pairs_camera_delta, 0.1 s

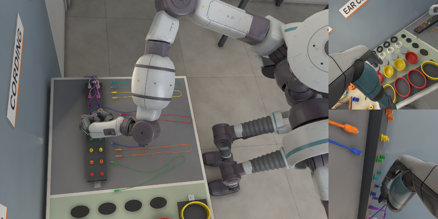R -281 15 1096, -57 -54 63, -82 39 -41, 0, tips 24 47 133, 27 67 136, 9 55 81. L 217 433 757, -19 45 87, 98 -1 22, 119, tips 21 14 152, 30 -130 154, 6 -130 154. Base. Camera 1068, 19 -45 -87

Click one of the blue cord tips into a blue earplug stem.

R: position x=+0 y=+1 z=+3 thumb thumb_x=+2 thumb_y=+14 thumb_z=-7 index index_x=+3 index_y=-13 index_z=-8 middle middle_x=+0 middle_y=+1 middle_z=-1 | L: position x=+0 y=+0 z=+0 | base forward=+0 left=+0 turn_left=+0.0
